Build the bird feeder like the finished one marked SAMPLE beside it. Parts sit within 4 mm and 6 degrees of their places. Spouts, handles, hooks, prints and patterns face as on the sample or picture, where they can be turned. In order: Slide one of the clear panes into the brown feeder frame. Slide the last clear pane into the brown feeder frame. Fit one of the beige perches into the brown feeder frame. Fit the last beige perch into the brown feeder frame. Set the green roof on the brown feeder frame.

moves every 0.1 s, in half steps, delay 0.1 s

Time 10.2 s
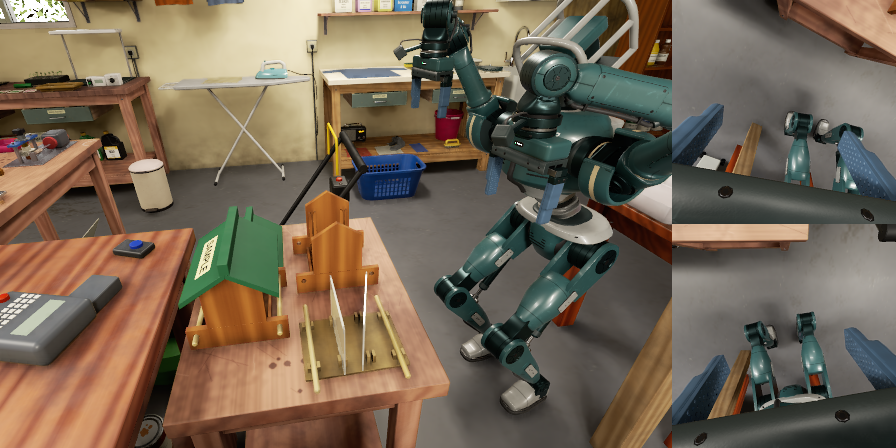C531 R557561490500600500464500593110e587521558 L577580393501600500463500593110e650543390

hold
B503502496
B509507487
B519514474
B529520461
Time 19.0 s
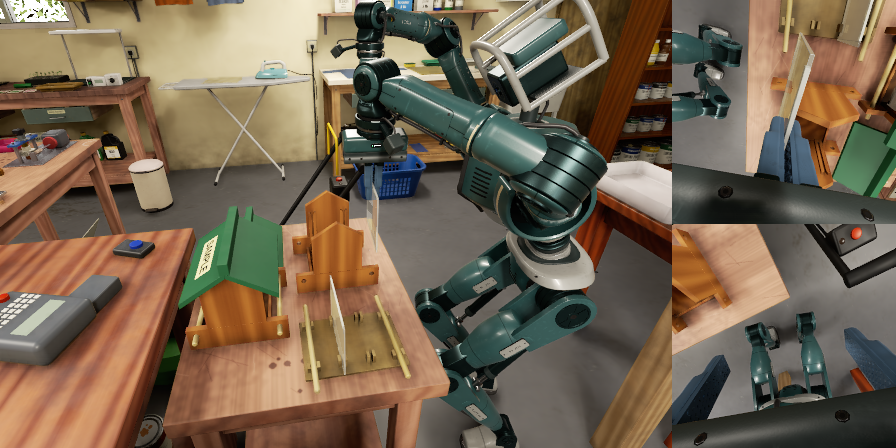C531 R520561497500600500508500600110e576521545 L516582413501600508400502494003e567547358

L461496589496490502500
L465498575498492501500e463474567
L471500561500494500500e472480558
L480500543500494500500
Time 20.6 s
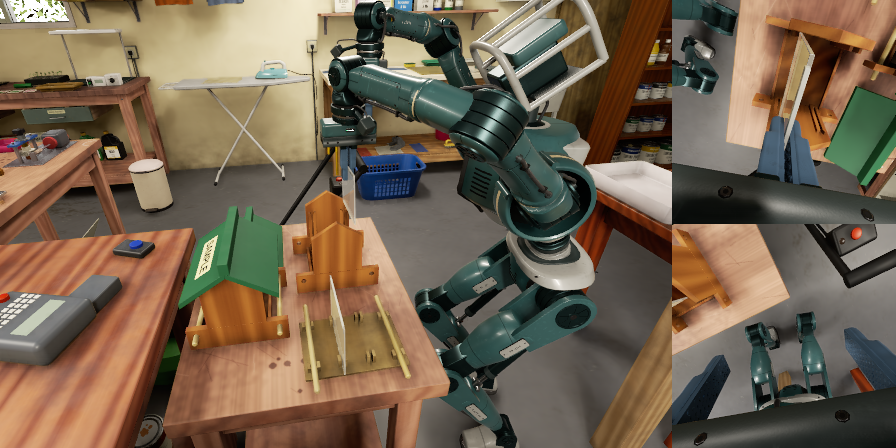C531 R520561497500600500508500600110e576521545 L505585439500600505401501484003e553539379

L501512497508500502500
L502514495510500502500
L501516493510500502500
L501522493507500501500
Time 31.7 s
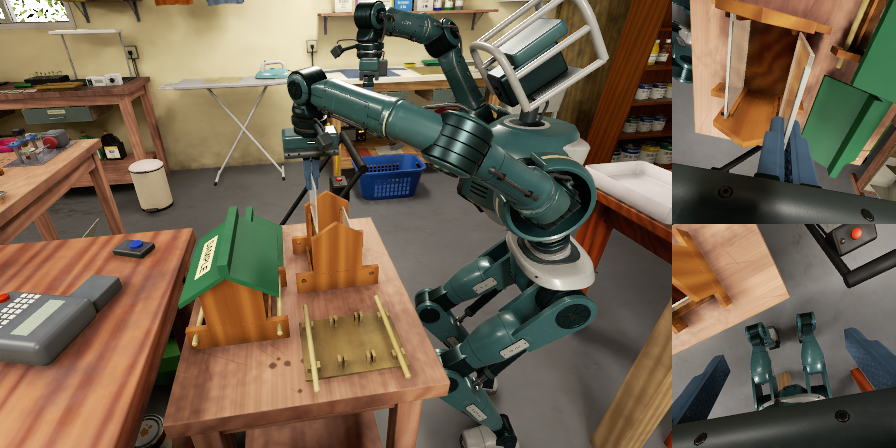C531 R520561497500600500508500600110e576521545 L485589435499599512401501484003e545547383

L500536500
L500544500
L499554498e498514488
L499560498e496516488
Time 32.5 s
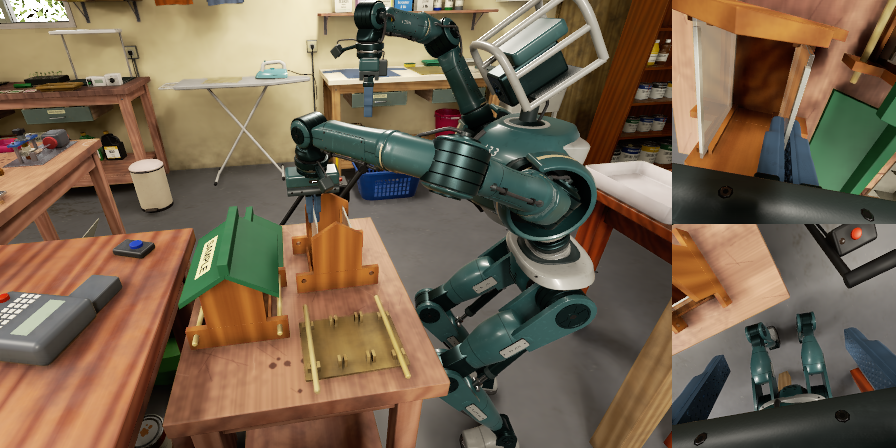C531 R520561497500600500508500600110e576521545 L486610434499599513401501484003e543554378

L502528499
L500514500
L500506500
hold
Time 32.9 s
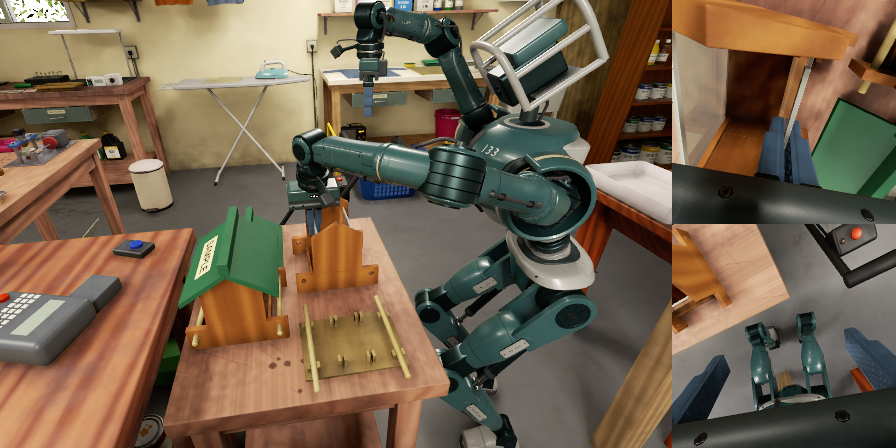C531 R520561497500600500508500600110e576521545 L486617434499599513401501484003e542557377

hold
L500500500500500500527
hold
hold
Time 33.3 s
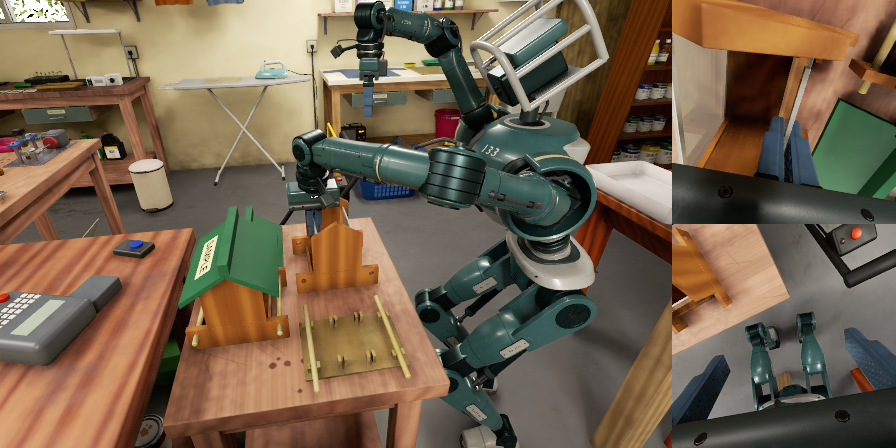C531 R520561497500600500508500600110e576521545 L486617434499599513401501484007e542557377

hold
hold
hold
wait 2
R496506493501498502460 L500492500
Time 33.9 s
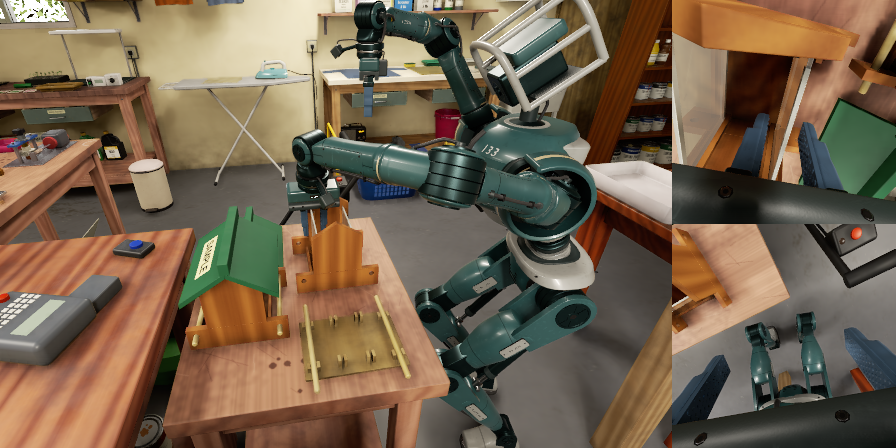C531 R520561497500600500508500600110e576521545 L486617434499599513401501484030e542557377

R490514485499498503460 L500482500
R481524474500496504460 L500466500
R473532462499494507460 L500452500
R465542448498492510460 L500438496
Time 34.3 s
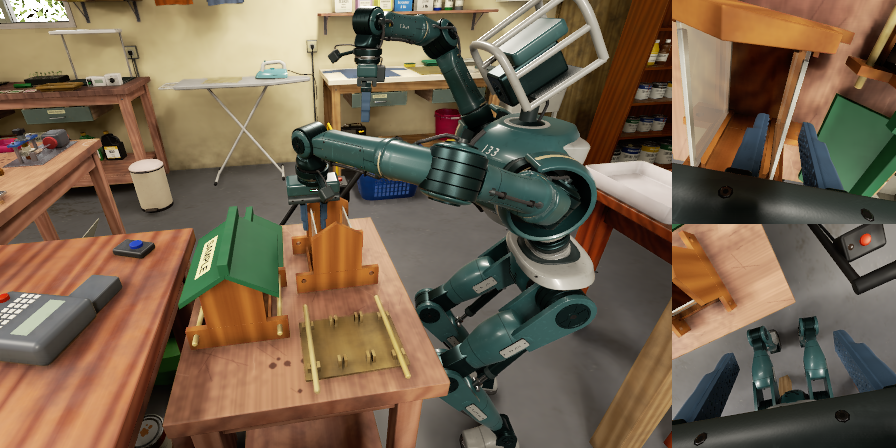C531 R516566492497600500505500600082e573522542 L486611434499599513401501484030e543555377

R459552440499490512460e471512459 L500430487503500501500
R452558432499488512467e468516449 L503434471
R451560429499488512500 L502442453503500501500
R451560429499488514500 L504458435503500501500e528490467
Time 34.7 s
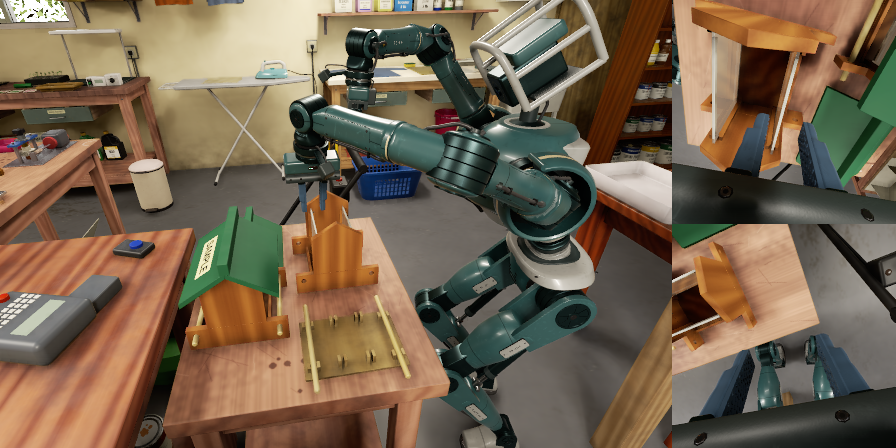C531 R507576480489599500498500600055e568525535 L486598430498599515401501484030e545552376

R451560429499488514500 L504476418504500500500e532498458
R452558431500490513500 L505490404
R453556434499490512500 L505498395503500501500
R462546446498490510500 L506500392503500501500
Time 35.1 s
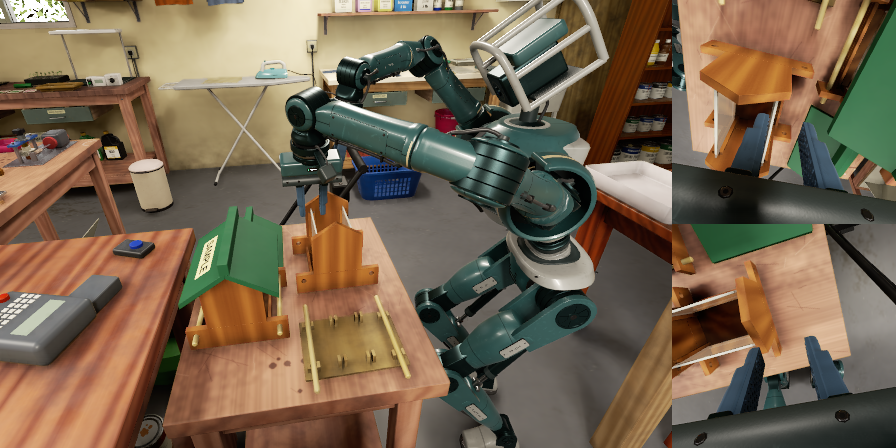C531 R497589465480598499490499599040e560531523 L487593412498598517401501484030e552552368

R470536457498492510500 L506502392
R479524470499494507500 L504510398502500499500
R487516480 L504520402503500501500
R493508490499498503500 L506536409503500501500e526524468
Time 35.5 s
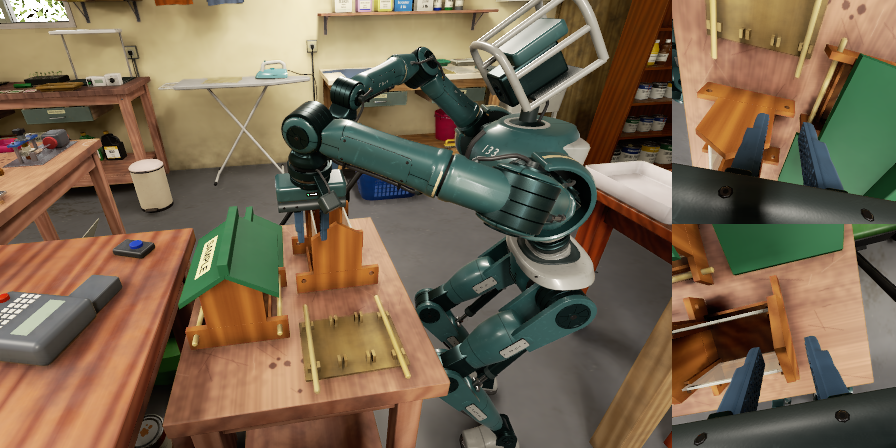C531 R491596457475597497484499599040e555537515 L488595389498598520401501484030e558558358

L504548414503500501500
L503560421
L503572426502500499500
L502580428504500500500
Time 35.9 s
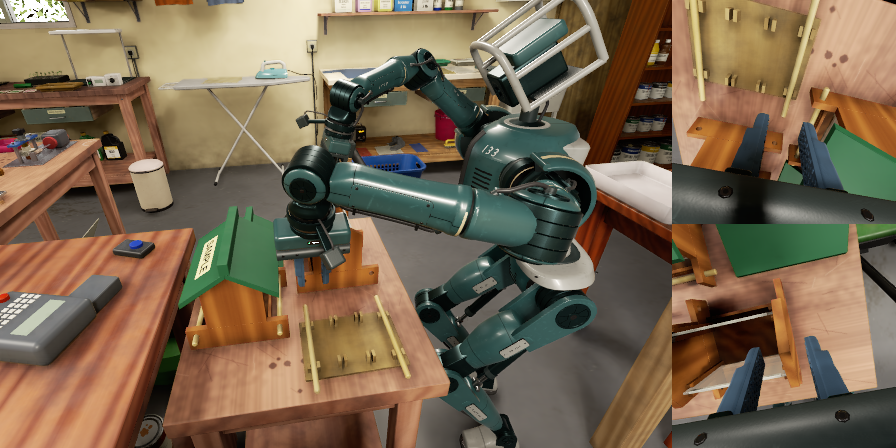C531 R491597456474597496484499599040e554538514 L489608369497597522401501484030e564566350

R500500500 L503580430
L504578432503498501500
L503574437
L502564444503500501500
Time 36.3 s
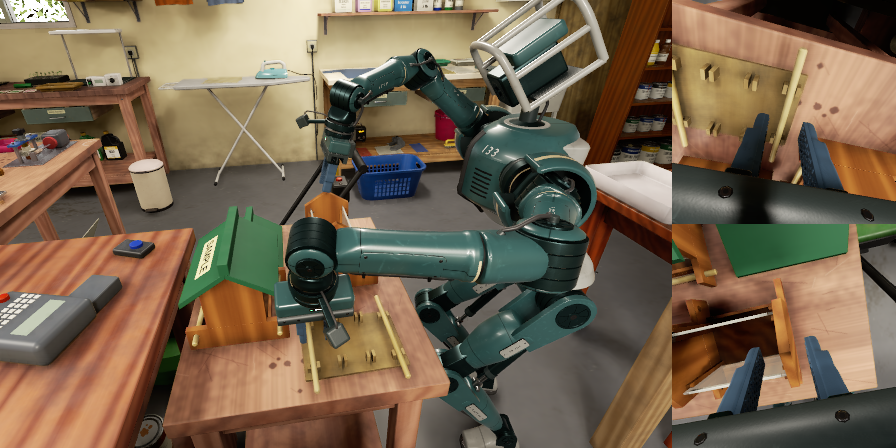C531 R491597456474597496484499599040e554538514 L490623356497597525401501483030e566572347

L501550456
L502536470
L500524479
hold
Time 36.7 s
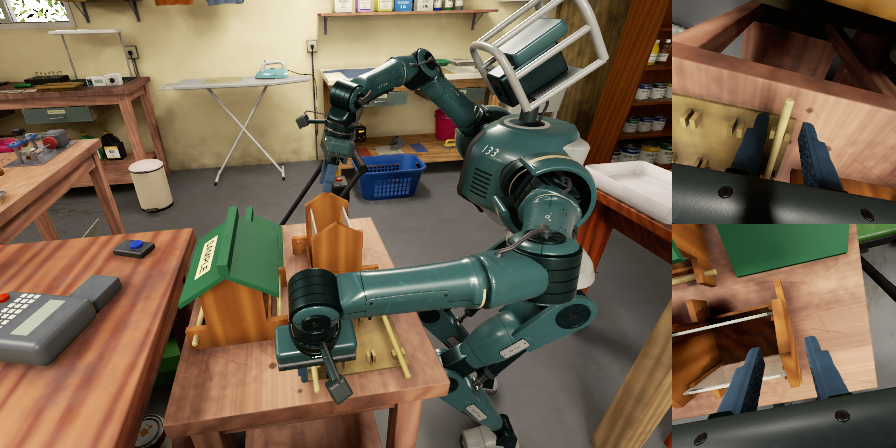C531 R491597456474597496484499599040e554538514 L490633347497597526401501484030e566577346

L499502498
hold
hold
R500508500 L500506500
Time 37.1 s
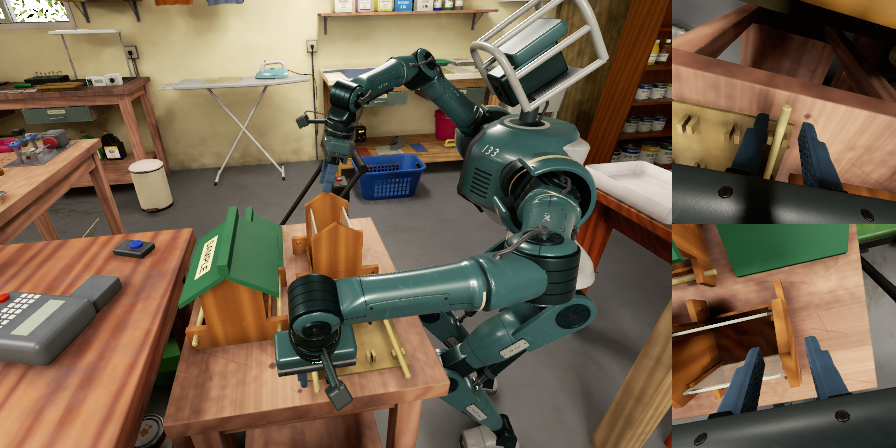C531 R491597456474597496484499599040e554538514 L490634347497597526401501483030e566577346

R500518500 L500516500
R500532500 L500526500e498500501
R500540500 L500532500
R498536501 L500528500
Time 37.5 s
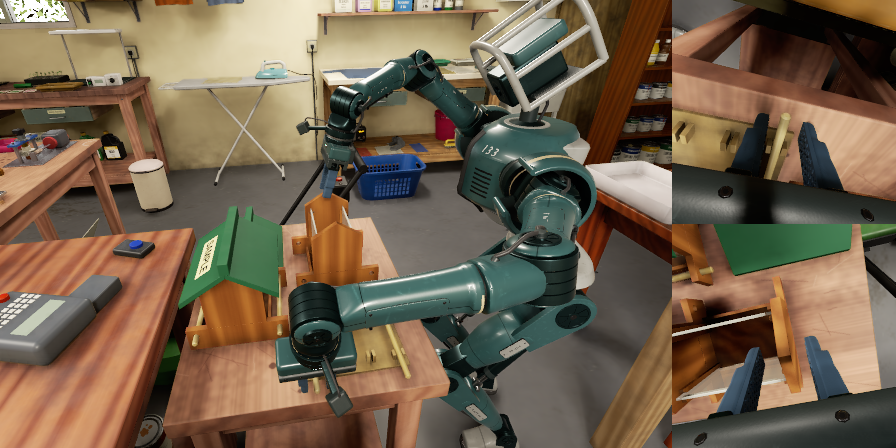C531 R491602456474597496484499599040e554539514 L490638346497597526401501483030e566577346

R498526501 L500520500
R500512500 L500510500
hold
hold
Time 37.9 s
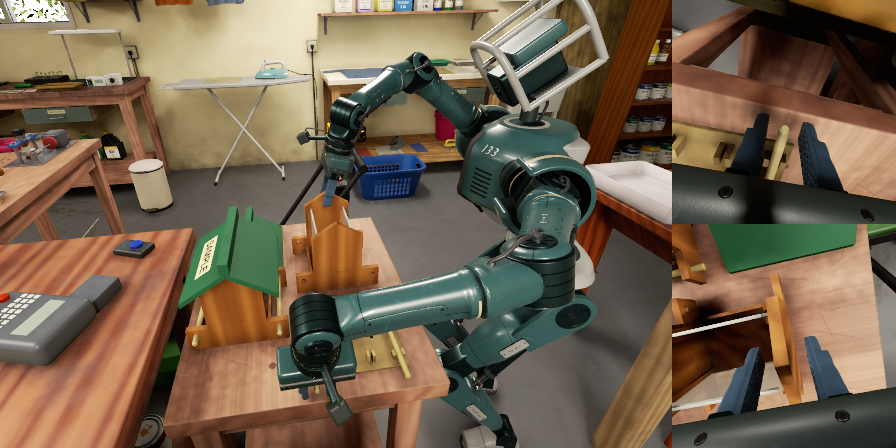C531 R491606456474597496484499599040e552540515 L490641346497597526401501483030e565578346

R500500500500500500460 L500500500500500500470
hold
hold
hold
hold
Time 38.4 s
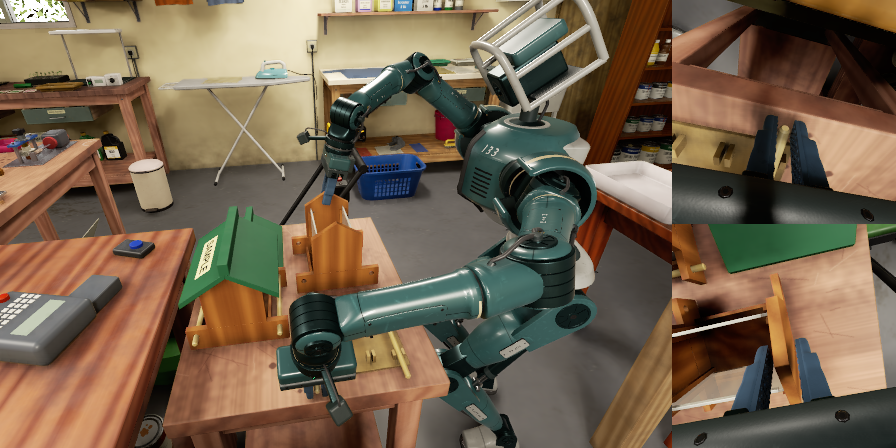C531 R491606456474597496484499599015e552540515 L490641346497597526401501483010e565578346

R500500500
hold
hold
L500494500
L501488502
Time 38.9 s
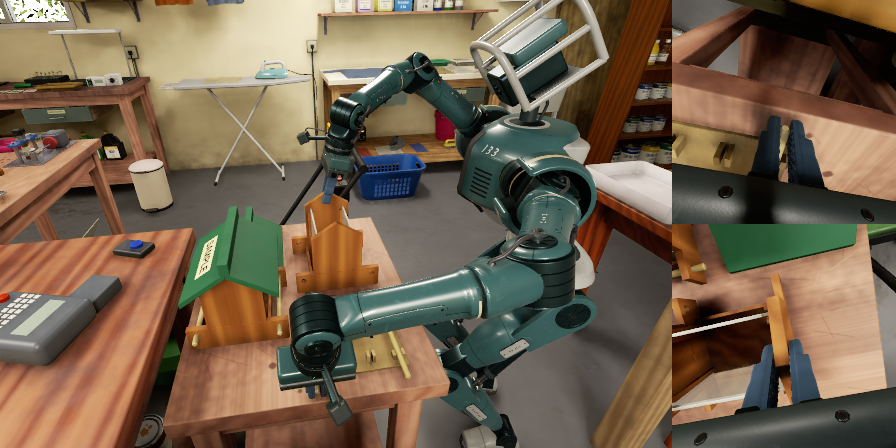C531 R491606456474597496484499599012e552540515 L490641346497597526401501483009e565578346

L498484505499500503500
L498482510499500507500
L497482520498500513500
L496484527495500516500
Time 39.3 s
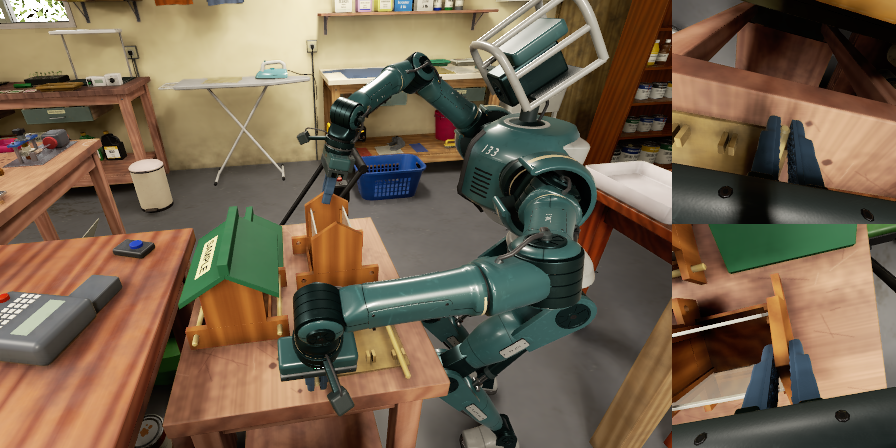C531 R491606456474597496484499599012e552540515 L490638348493597525401497483009e567578346

L495488532494500519500
L495492537495500521500
L495496537497502520500
L495498532496502518500
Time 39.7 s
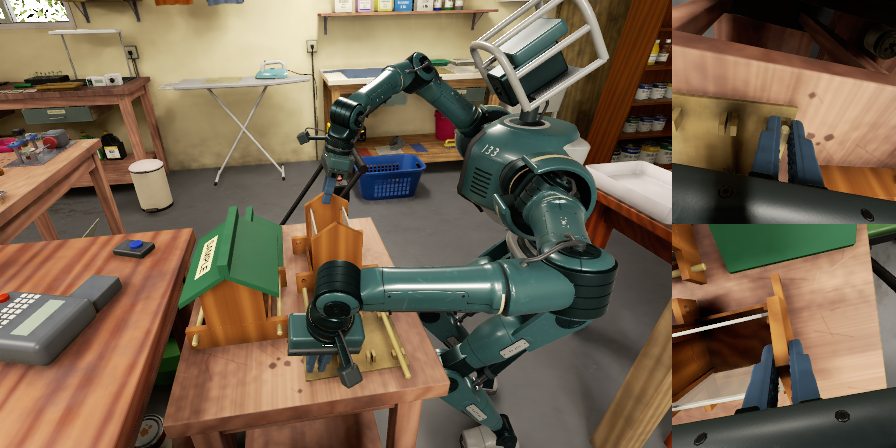C531 R491606456474597496484499599012e552540515 L489636356479596521403482484009e574579342

L496500522498500513500
L499500514498500508500
L499502507500500504500
hold
